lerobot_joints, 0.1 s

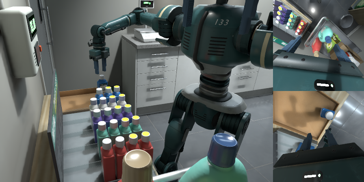R joints 82 112 -93 117 -92 79 81, 251 -516 149, 1 0 -100, -97 -26 -1, 47. L joints 149 31 -125 83 -43 99 -140, 437 199 480, 0 0 -100, 0 100 0, 110. Torso joints 470. Base. Camera 834 409 529, -61 -67 -42, -74 67 1
{"right_j1.pos": 81.7, "right_j2.pos": 111.7, "right_j3.pos": -92.6, "right_j4.pos": 117.1, "right_j5.pos": -91.9, "right_j6.pos": 79.1, "right_j7.pos": 80.6, "right_grip.pos": 43, "left_j1.pos": 148.7, "left_j2.pos": 31.2, "left_j3.pos": -125.2, "left_j4.pos": 82.9, "left_j5.pos": -43.4, "left_j6.pos": 98.7, "left_j7.pos": -140.4, "left_grip.pos": 100, "t1.pos": 470.3, "forward.pos": 0.0, "left.pos": 0.0, "turn_left.pos": 0.0}

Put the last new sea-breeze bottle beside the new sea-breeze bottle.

{"right_j1.pos": 80.6, "right_j2.pos": 115.8, "right_j3.pos": -93.7, "right_j4.pos": 113.6, "right_j5.pos": -91.0, "right_j6.pos": 76.9, "right_j7.pos": 84.8, "right_grip.pos": 43, "left_j1.pos": 148.7, "left_j2.pos": 31.2, "left_j3.pos": -125.2, "left_j4.pos": 82.9, "left_j5.pos": -43.5, "left_j6.pos": 98.7, "left_j7.pos": -140.4, "left_grip.pos": 100, "t1.pos": 470.3, "forward.pos": 0.0, "left.pos": 0.0, "turn_left.pos": 0.0}
